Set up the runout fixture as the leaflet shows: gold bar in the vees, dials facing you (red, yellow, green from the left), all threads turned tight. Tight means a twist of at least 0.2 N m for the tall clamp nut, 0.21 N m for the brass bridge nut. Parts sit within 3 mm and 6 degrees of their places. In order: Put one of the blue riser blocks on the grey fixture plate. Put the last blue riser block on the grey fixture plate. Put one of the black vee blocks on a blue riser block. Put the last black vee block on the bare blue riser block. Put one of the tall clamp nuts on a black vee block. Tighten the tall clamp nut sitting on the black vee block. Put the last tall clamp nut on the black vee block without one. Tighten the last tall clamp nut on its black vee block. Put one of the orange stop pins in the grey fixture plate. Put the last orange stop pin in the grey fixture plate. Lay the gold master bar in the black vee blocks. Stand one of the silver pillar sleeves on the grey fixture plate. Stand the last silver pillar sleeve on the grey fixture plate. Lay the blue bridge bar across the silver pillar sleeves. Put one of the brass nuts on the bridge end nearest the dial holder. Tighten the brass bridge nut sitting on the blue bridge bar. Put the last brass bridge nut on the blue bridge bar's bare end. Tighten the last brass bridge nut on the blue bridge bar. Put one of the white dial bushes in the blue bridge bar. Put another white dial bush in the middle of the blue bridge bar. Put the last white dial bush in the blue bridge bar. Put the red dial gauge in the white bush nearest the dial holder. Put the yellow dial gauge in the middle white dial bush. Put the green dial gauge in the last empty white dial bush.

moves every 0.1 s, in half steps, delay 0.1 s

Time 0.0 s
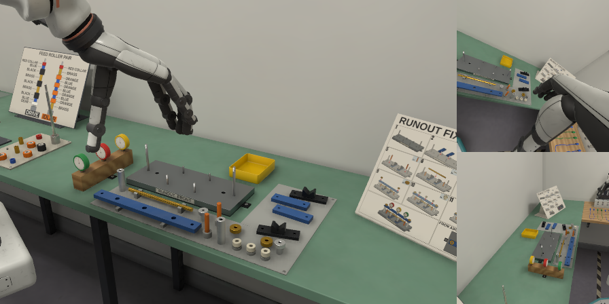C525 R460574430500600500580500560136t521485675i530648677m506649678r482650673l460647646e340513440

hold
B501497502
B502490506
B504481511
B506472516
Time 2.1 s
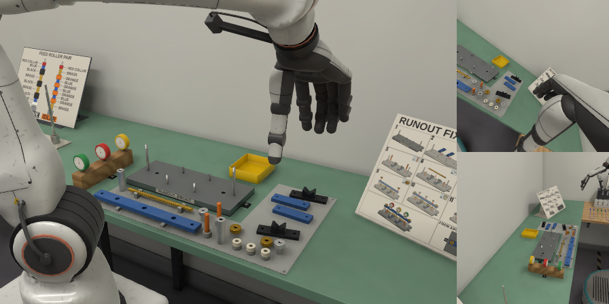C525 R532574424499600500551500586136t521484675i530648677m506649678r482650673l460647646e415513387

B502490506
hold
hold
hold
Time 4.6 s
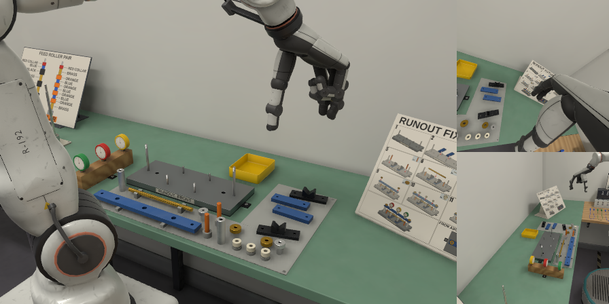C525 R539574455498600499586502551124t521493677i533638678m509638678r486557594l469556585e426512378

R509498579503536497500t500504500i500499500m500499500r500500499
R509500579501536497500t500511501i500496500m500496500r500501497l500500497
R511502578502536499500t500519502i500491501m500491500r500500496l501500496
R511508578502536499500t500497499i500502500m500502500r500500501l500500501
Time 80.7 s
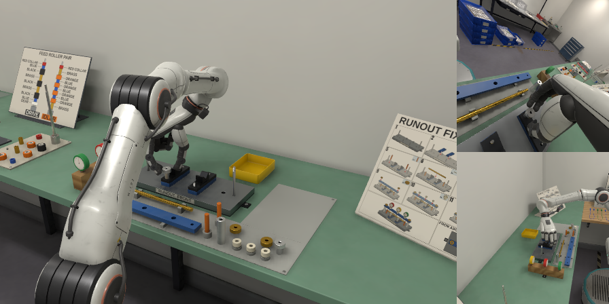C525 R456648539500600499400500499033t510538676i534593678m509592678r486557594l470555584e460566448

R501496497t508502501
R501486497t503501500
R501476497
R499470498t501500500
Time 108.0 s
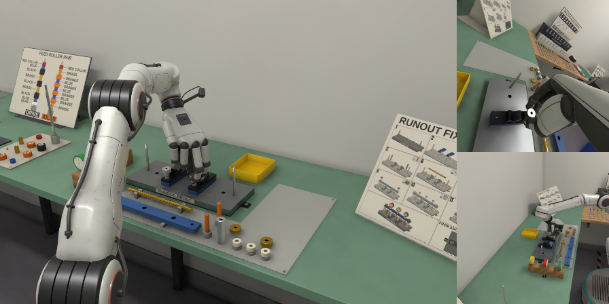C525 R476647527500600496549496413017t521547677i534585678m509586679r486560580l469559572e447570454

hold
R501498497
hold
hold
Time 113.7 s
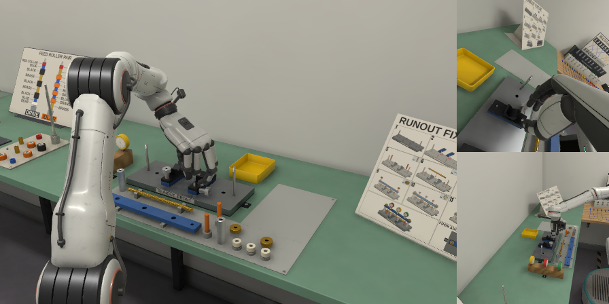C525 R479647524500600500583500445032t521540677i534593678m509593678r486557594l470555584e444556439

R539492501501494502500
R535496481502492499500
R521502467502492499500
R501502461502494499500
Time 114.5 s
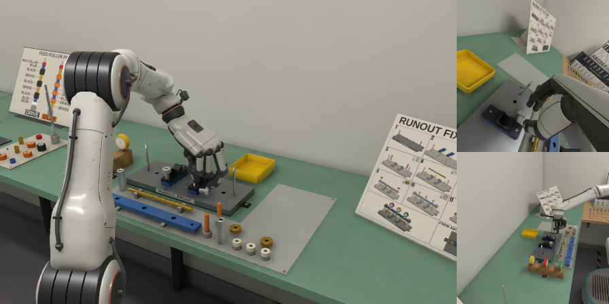C525 R484647519499600500589501454032t521540677i534593678m509593678r486557594l470555584e445551431

R474498531500494500500
R481502532
R487504525
R496502510
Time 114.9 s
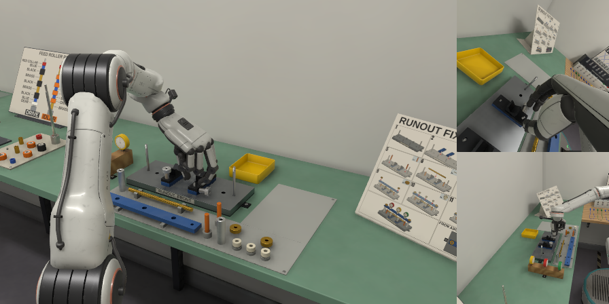C525 R477648525499600500591501458032t521540677i534593678m509593678r486557594l470555584e442553435

hold
R501498497
R502498499500500500500
hold
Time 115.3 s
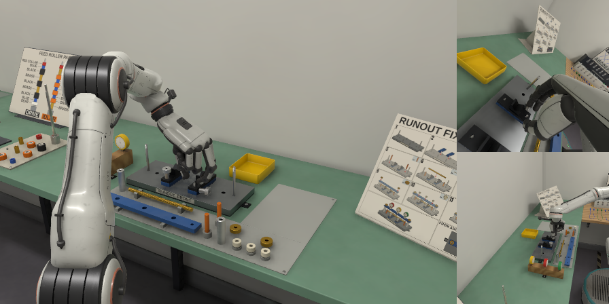C525 R477648526499600500591501458032t521540677i534593678m509593678r486557594l470555584e442554436

R501498497
R503496497
R516494502
R530492505
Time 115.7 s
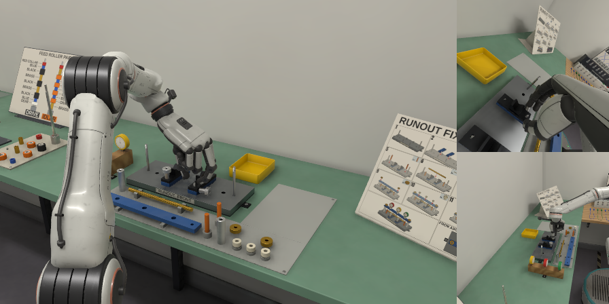C525 R477648527499600500591500458032t521540677i534593678m509593678r486557594l470555584e442554437

R542490502
R543490495
R536496478
R521504463
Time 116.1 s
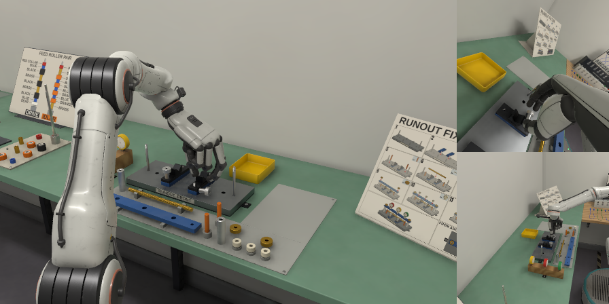C525 R485647528499600500591501458032t521540677i534593678m509593678r486557594l470555584e445555437

R500502459
R482498462
R466498475
R459498496
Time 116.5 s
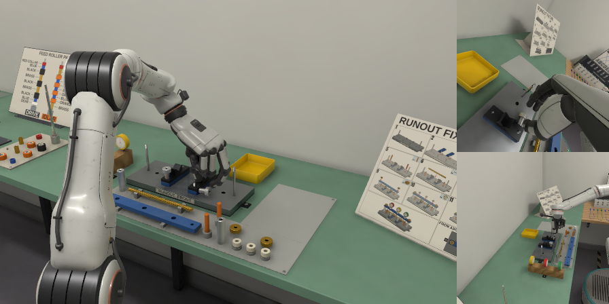C525 R486647521499600500591501458032t521540677i534593678m509593678r486557594l470555584e445551431

R462498518
R472500531
R483504531
R491504525
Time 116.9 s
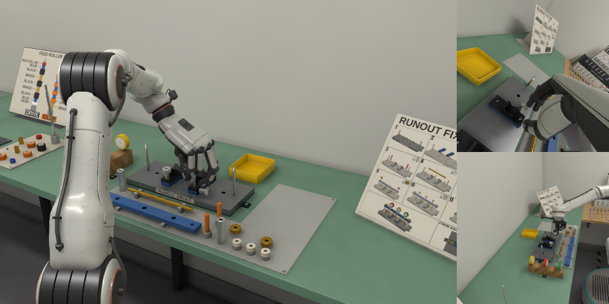C525 R478647523500600500591500458032t521540677i534593678m509593678r486557594l470555584e442552433

R497502512
hold
hold
hold
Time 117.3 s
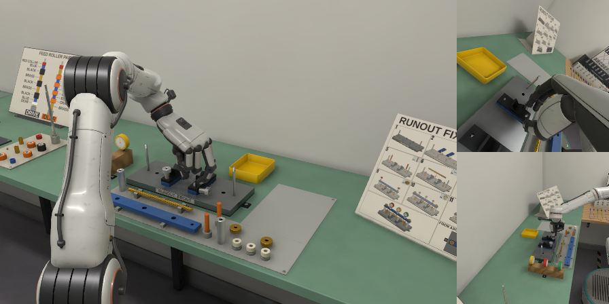C525 R476648526500600499591500458032t521540677i534593678m509593678r486557594l470555584e442554437

R501474497
R501448497500498500500
R498428496500490500500
R498422494500480500500
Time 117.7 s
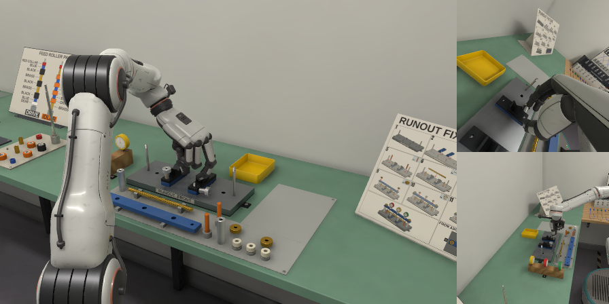C525 R476643526499600500591500458032t521540677i534593678m509593678r486557594l470555584e442553435

R498430494500470500500
R496452495500466500500
R496468495500466500500
R498472494502466499500
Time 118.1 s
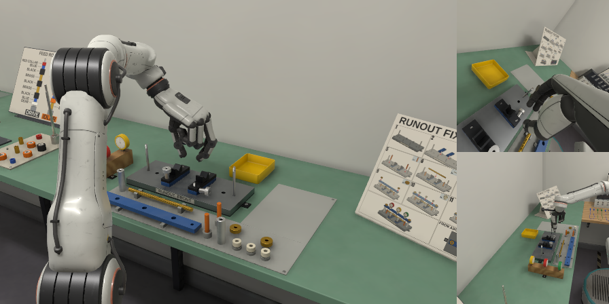C525 R476630526499600500597501475032t521540677i534593678m509593678r486557594l470555584e441548426

R498478494502466499500
R498484494501466502500
R498490494501468502500
R498490494502468499500
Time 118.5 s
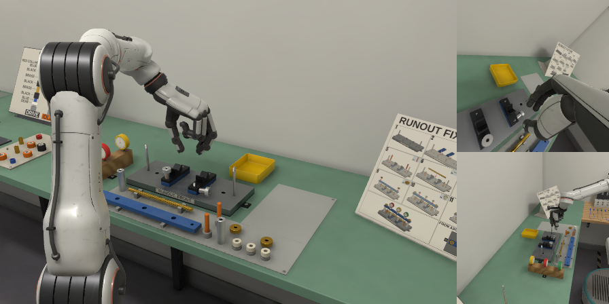C525 R475624525499600499600501505032t521540677i534593678m509593678r486557594l470555584e441544417

R495494493502466499500
R497496493503466501500
R498498494503466501500
R498496494502466499500
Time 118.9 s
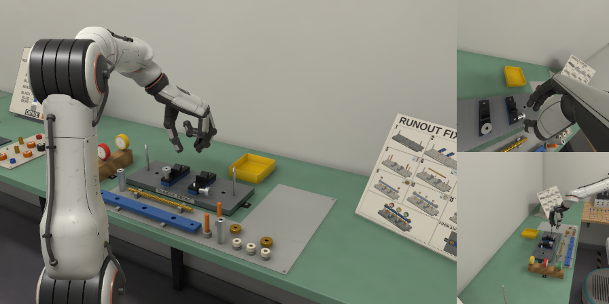C525 R474624525499600499596501527032t521540677i534593678m509593678r486557594l470555584e441541408

R498498494502466499500
R498498494503466501500
R498498494503466501500
R499496494502468499500
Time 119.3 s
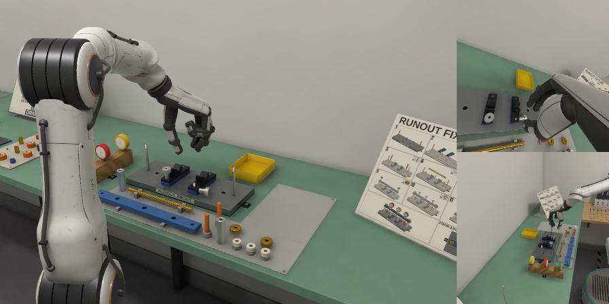C525 R473623524499600499584501554032t521540677i534593678m509593678r486557594l470555584e442540400

R498498496500470500500
R498500496501474502500
R500500496503482501500
R500502496503488501500
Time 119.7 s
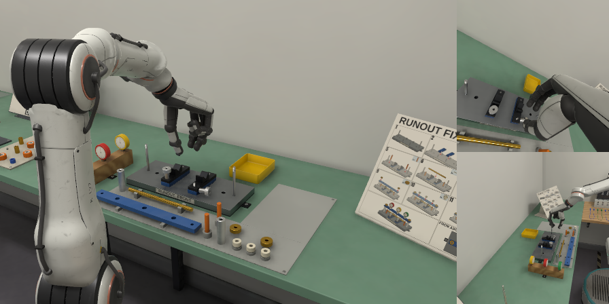C525 R473624524499600499569501572032t521540677i534593678m509593678r486557594l470555584e442539395

R501502497501494502500
hold
hold
hold
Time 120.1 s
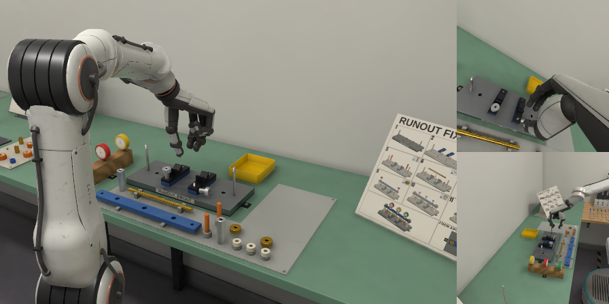C525 R473624523499600500564501576032t521540677i534593678m509593678r486557594l470555584e442539394

Rt500499500i500503501m500499500
Rt500487503i498517504m499490494
Rt500467503i497531504m498470466
Rt500458500i492541499m499469442
Rt500460495i493535495m501484447
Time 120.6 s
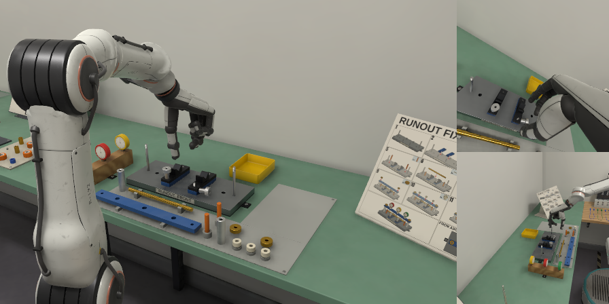C525 R473624523499600500565501576056t521516680i532619682m507568653r486557594l470555584e442539394

Ri491522494m501500468
Rm501502487
Ri497503499m500501494
Rm500500497
